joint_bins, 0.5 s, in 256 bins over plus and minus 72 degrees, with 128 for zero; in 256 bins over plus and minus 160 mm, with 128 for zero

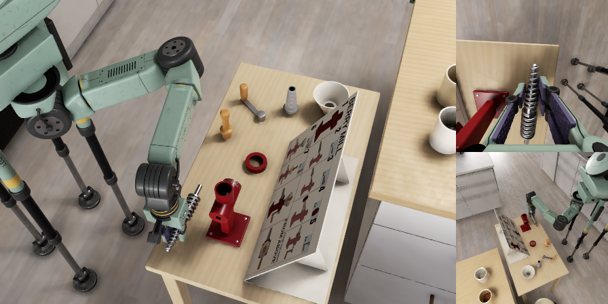R joints -52 102 80 115 75 95 8, 653 -46 63, -1 3 -100, -95 -31 0, 23. Torso joints 596. Base. Camera 1123 -386 1178, -37 44 -82, 82 58 -5

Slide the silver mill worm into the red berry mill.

126 129 126 130 127 128 126 0 128 128 128 128
